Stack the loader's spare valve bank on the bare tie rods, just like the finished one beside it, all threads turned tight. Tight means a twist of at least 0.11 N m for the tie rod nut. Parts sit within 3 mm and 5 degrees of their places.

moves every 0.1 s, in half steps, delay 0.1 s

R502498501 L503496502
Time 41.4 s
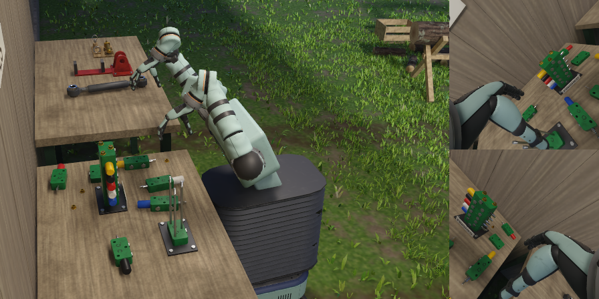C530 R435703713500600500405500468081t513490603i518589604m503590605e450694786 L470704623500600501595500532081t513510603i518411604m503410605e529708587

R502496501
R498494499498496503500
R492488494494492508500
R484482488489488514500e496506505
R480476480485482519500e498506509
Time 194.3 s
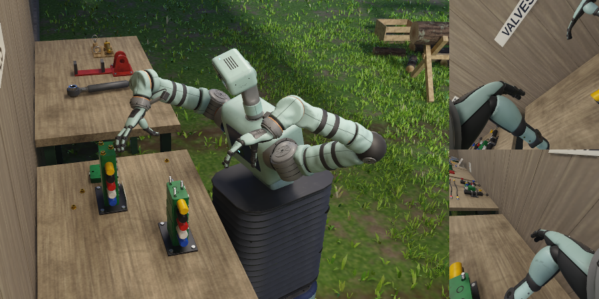C530 R446701598531591471434499425081t513469589i518610590m503610591e437693696 L520687556472594482579533551081t513511603i520412605m505410605e617686584

hold
hold
R488502517501496503500
R470508532503492503500
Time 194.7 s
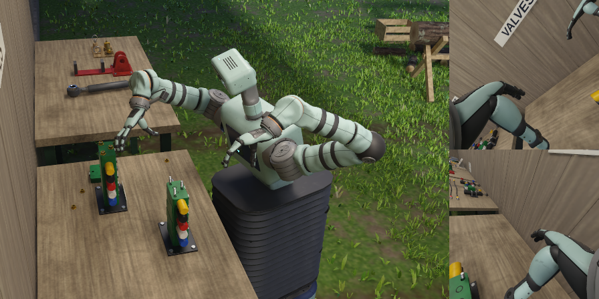C530 R446701598531590471434499425081t513469589i518610590m503610591e436693696 L520687556472594482579533551081t513511603i520412605m505410605e617686584

R455512546503488503500
R445516555504484506500
R438520564506482508500
R434522569506482508500
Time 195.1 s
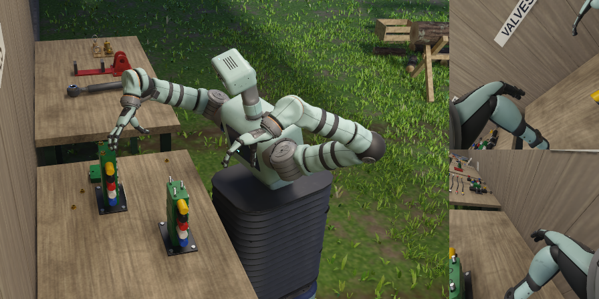C530 R436704607531592476440499420081t513469589i518610590m503610591e432698703 L520687556472594482579533551081t513511603i520412605m505410605e617686584

R434522570505482510500
R435524573503482510500
R436526576503482510500
R436526576502482511500
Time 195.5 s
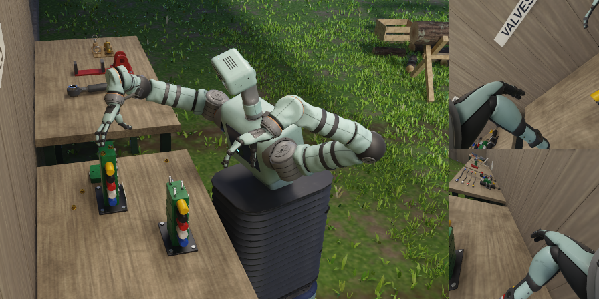C530 R422710622527595483452498412081t513469589i518610590m503610591e428705715 L520687556472594482579533551081t513511603i520412605m505410605e617686584

R439526574502484511500
R441528575504484512500
R443532574504484512500
R443536574502484511500
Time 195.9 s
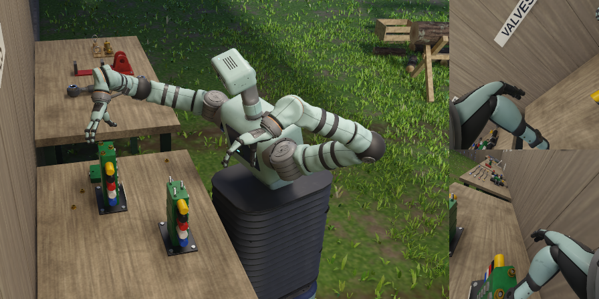C530 R408717639520597488465496407081t513469589i518610590m503610591e427711727 L520687556472594482579533551081t513511603i520412605m505410605e617686584

R446542572502484511500
R451550570502484511500
R460558569503482510500
R467564567503478510500
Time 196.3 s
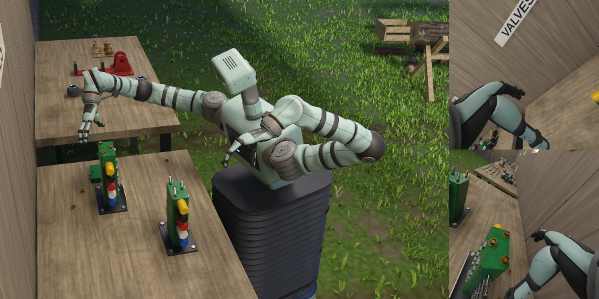C530 R395727654513599491477495403081t513469589i518610590m503610591e427717737 L520687556472594482579533551081t513511603i520412605m505410605e617686584

R476568566505474510500
R483572564505472510500
R488576559505472510500
R493578557506474508500
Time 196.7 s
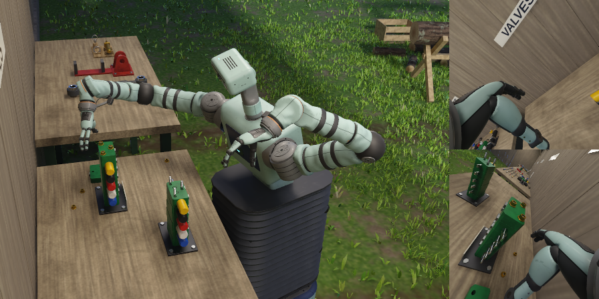C530 R389743669507600496496496400081t513469589i518610590m503610591e429725745 L520687556472594482579533551081t513511603i520412605m505410605e617686584

R498574548504476508500
R499566540502478507500
R500558530502480505500
R504550520501484503500
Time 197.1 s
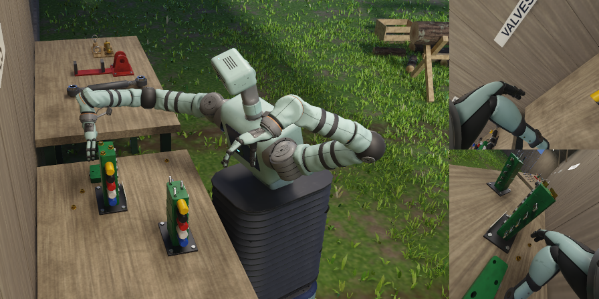C530 R387760680501600499515499401081t513469589i518610590m503610591e432733752 L520687556472594482579533551081t513511603i520412605m505410605e617686584

R504538514502490501500
R503524510502494501500
R502512505
R501500503500498500500
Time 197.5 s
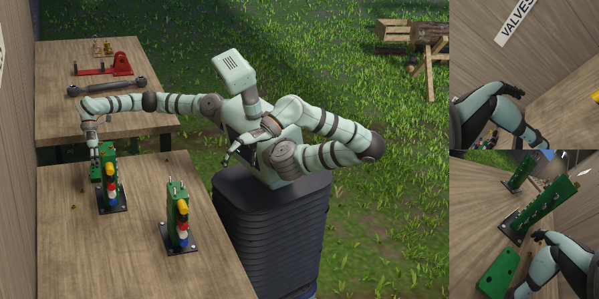C530 R387769683500600500524500403081t513469589i518610590m503610591e433737753 L520687556472594482579533551081t513511603i520412605m505410605e617686584

R502496501
hold
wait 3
R503496499
hold
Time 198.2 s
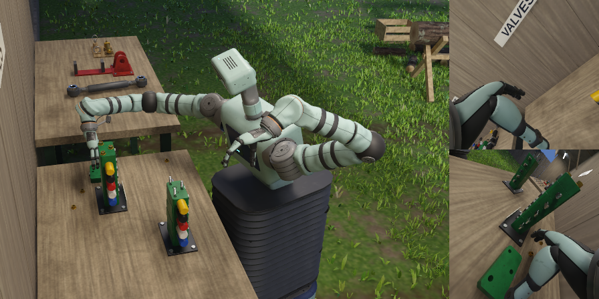C530 R387770683501600500524500403081t513469589i518610590m503610591e433737752 L520687556472594482579533551081t513511603i520412605m505410605e617686584

hold
hold
R502518501t500505504i500495504m500495504
R502540501
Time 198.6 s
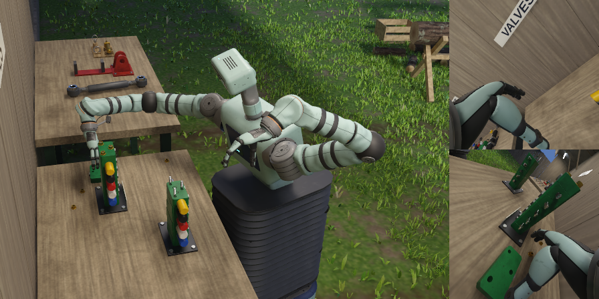C530 R387770683500600500524500403081t513469589i518610590m503610591e433737752 L520687556472594482579533551081t513511603i520412605m505410605e617686584

R501548503t500504504i500495504m500496504
R502546501499500502500i500495504m500496504
R502540501t500501502m500496504
R502530501t500501502i500495504m500495504
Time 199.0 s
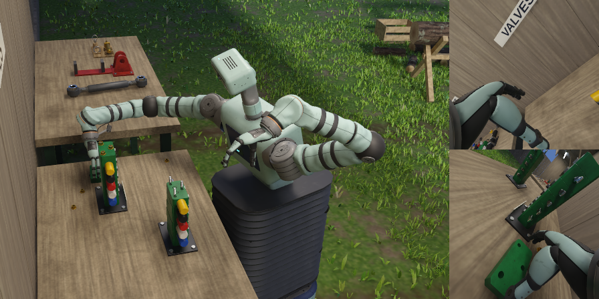C530 R387781683500600500524500403081t513474593i518603595m503605596e434742752 L520687556472594482579533551081t513511603i520412605m505410605e617686584

R502514501t500502502i500495504m500494504
Rt500504502i500495504m500494504
Rt500504502i500493504m500494503
Rt500504502i500492504m500494503
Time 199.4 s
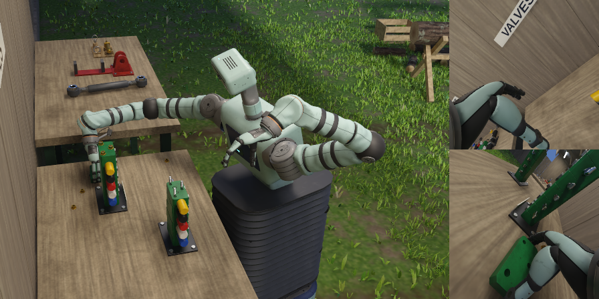C530 R387784683500600500524500403081t513477596i518598600m503598601e434745752 L520687556472594482579533551081t513511603i520412605m505410605e617686584

Rt500504502i500494503m500495503
R501498503t500504503i500498501m500495503
Rt500504502m500495502
Ri500493503m500498500
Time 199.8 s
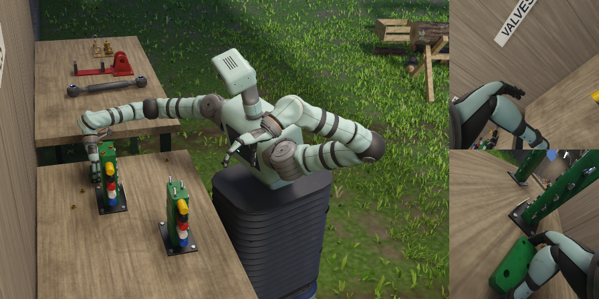C530 R388784683500600500524500403081t513481599i518595601m503593604e434745752 L520687556472594482579533551081t513511603i520412605m505410605e617686584

Rt500514504i500484505m500494500
Rt501525506i500476506m500489501
Rt501529506i499474506m500487502
hold
R501498503
R501484503
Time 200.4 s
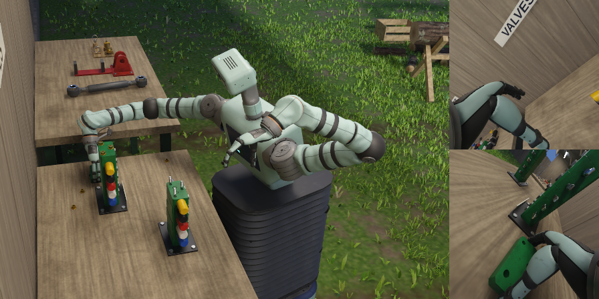C530 R388784683500600500524500403081t512484600i517593602m503592604e434745752 L520687556472594482579533551081t513511603i520412605m505410605e617686584

R501466503
R501446498500506500500
R500432494500512500500
R496422488500522500500
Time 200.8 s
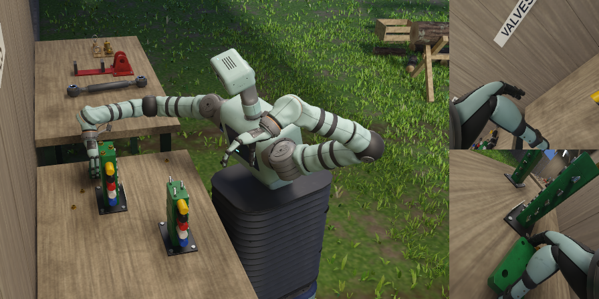C530 R387777683500600500522500402081t514484601i517593602m503592604e434742753 L519687556472594482579533551081t513511603i520412605m505410605e617686584

R491422482500530500500
R486428478500536500500
R485432476500538500500t498527504i500475505m501487501
R485432476500538500500
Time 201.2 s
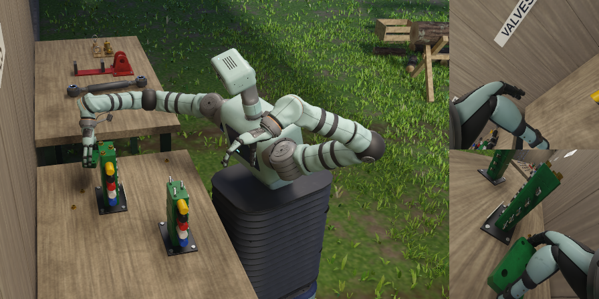C530 R384762678501600500498500400081t514488603i517589604m503590605e432734752 L520687556472594482579533551081t513511603i520412605m505410605e617686584

R486444478500538500500t501526501i500476498m500482499
R486450478500536500500t502526497i500480495m500483498
R489460482499530502500t500496499i500511498m500498500
R496478492t499493499i501514500m500500501
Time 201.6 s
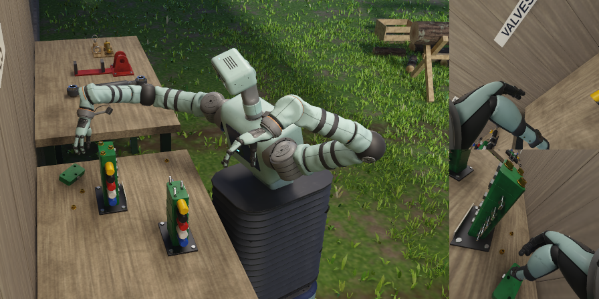C530 R381750673501600501470501404024t514525605i517555604m504567604e431728749 L520687556472594482579533551081t513511603i520412605m505410605e617686584

Rt499494500i501508501m500497501
R502498501500500500500t500503500i500495500m500495500
R502498501i500495500m500495500
Rt500505500i500495500m500495500
